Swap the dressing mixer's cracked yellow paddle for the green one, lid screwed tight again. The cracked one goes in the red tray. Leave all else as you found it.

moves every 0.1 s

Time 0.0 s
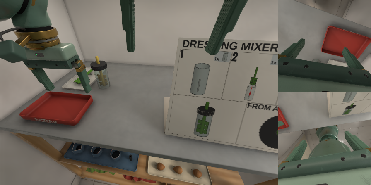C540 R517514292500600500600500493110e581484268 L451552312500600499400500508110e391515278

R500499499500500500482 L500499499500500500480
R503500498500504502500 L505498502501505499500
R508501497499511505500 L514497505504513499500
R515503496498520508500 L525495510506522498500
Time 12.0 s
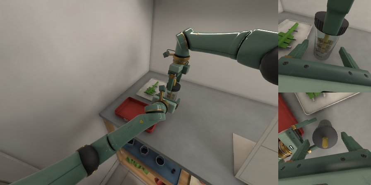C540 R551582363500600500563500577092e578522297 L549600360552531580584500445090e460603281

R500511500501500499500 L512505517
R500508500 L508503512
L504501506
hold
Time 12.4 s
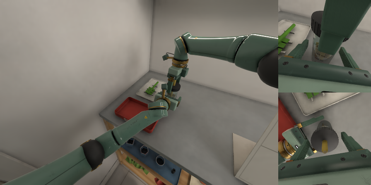C540 R551585364501600500563499577092e579523297 L553602365552531580584500445090e464599284

R500499499
R500499499500500500460 L500499499500500500460
R500500500500500500460 L500499500500500500460
R500500500500500500460 L500499500500500500460
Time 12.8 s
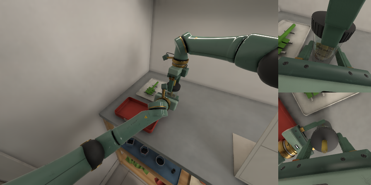C540 R551585364501600500564499577069e579523297 L553602366552531580584500445061e464599284

R500500499500500500490 L500499499500500499460
R500500499500500500490 L500499499500500499490
R500500499500500501490 L500499499500500500490
L500499499500500500490
hold
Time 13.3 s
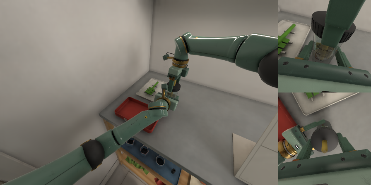C540 R551585364500600500564500577069e579523297 L553602366552531580584500445061e464599284

hold
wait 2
R499500500500490500500
R499500500500478500500
R500500499500462500500
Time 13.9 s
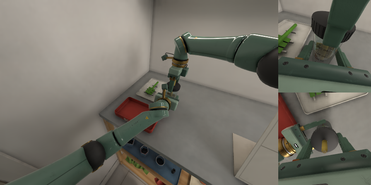C540 R550585364501600500557499582069e579523297 L552602366550531581585500447061e465599283

R500500499500450501500
R500500499500446500500
R500500499500446500500 L501499499
R500500499500447500500
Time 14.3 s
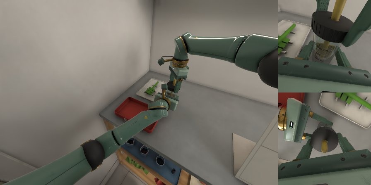C540 R551585364501600501491500600069e579524297 L553602366552531580584500446061e464599284

R500500499500448501500
R499500499499448500500
R499500499499447500500
R499500499500447500500
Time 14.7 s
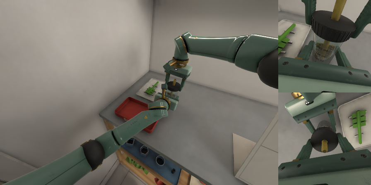C540 R551585364501600500417500556069e579524297 L553602366552531580584500445061e464599284

R500500499500448501500
R500500499499448500500
R499500499499448500500
R499500499500447500500
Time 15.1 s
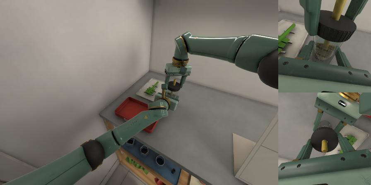C540 R551585364500600500400501491069e579524297 L553602366552531580584500445061e464599284

R500500499500447500500
R500500499499447500500
R500500500499447500500
R500500499500448500500
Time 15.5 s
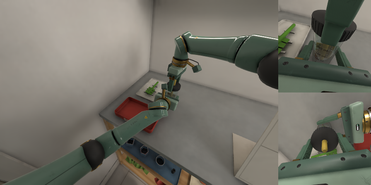C540 R551585364500600500436500423069e579524297 L553602366552531580584500445061e464599284

R500500499500448500500
R500500500500448500500
R500500500500447500500
R500500500500447500500
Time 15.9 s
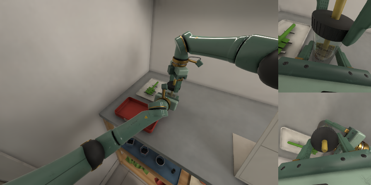C540 R551585364500600500519500402069e580524297 L553602366552531580584500445061e464599284

R500500499500448500500
R500500500500448500500
R500500500500451500512
R500500500500469500500
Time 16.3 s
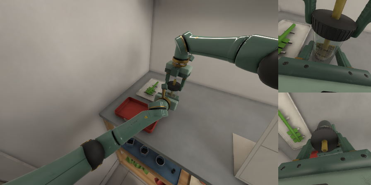C540 R551585364500600500577500436069e579524297 L553602366552531580584500445061e464599284

R500500499500489500500
hold
R499499499500504500500
R499499500500521500500
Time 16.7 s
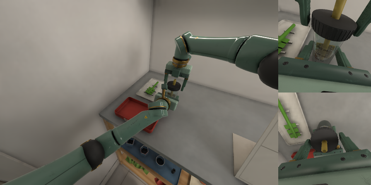C540 R551585364500600500586500449081e580524297 L553602366552531580584500445061e464599284

R500499500500540500500
R500499499500550500500e498496500
R500499499500551500500
R500499500501551499500
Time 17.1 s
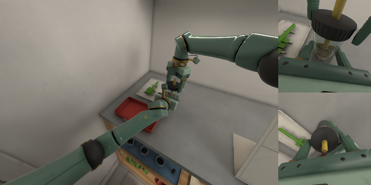C540 R550584364500600500536500407081e579523297 L553602365552531580584500445061e464599284

R500499500500551499500
R500500499500550500500
R500500499501550500500
R500499499501551500500
